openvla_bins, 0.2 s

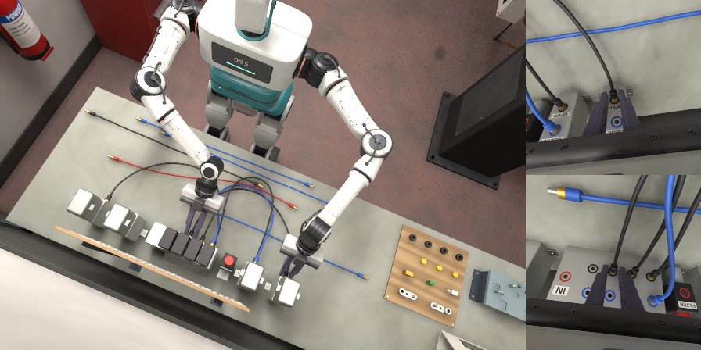R -241 195 1155, -34 83 44, 93 38 -1, 21. L 81 332 1150, -29 67 68, 91 42 -2, 21. Base. Camera 1241, 12 -31 -94

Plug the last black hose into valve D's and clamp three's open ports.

129 126 127 128 128 128 55 129 126 126 128 128 128 42 128 128 128
